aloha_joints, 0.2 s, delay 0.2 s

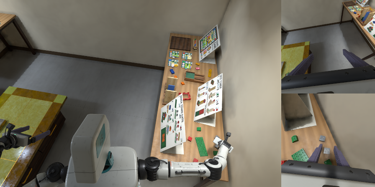R joints 63 97 -104 62 -63 24 -2, 301 -833 79, 39 -36 -85, -68 -73 0, 50. L joints 92 124 -47 128 -57 82 -2, 296 419 451, 65 -20 -73, -27 -96 1, 128. Torso joints 389. Base. Camera -172 -166 1391, 61 -3 -80, -5 -100 0
[1.607, 2.165, -0.821, 2.227, -0.996, 1.428, -0.037, 1.00, 1.096, 1.698, -1.822, 1.079, -1.091, 0.426, -0.037, 0.39, 0.389, 0.000, 0.000, 0.000]

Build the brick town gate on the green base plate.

[1.607, 2.165, -0.820, 2.227, -0.996, 1.428, -0.036, 1.00, 1.080, 1.669, -1.858, 1.056, -1.046, 0.387, -0.050, 0.39, 0.389, 0.000, 0.000, 0.000]
